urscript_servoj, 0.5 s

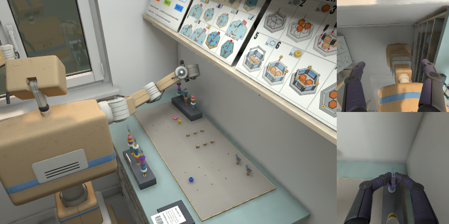R joints 68 44 67 60 22 -104 -5, 401 -766 203, 83 -2 -56, -1 -100 1, 0, tips 0 -8 145, 0 8 146. L joints 157 -8 -144 78 -35 75 -88, 397 98 320, 0 0 -100, 0 -100 0, 126, tips 0 75 146, 0 -74 147. Torso joints 474. Base. Camera -1011 -87 1001, 77 -32 -56, -42 -91 -5
servoj([1.1920, 0.7659, 1.1706, 1.0414, 0.3756, -1.8211, -0.0868]) # right
rq_move(255) # right
set_thumb([0.000, -0.008, 0.145]) # right
set_index([0.000, 0.008, 0.146]) # right
servoj([2.7404, -0.1394, -2.5055, 1.3530, -0.6166, 1.3154, -1.5377]) # left
rq_move(0) # left
set_thumb([0.000, 0.075, 0.146]) # left
set_index([0.000, -0.074, 0.147]) # left
set_torso([0.474])
set_base([0.000, 0.000, 0.0000])

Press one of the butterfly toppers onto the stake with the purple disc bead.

rq_move(234) # right
set_thumb([0.000, -0.015, 0.145]) # right
set_index([0.000, 0.014, 0.146]) # right
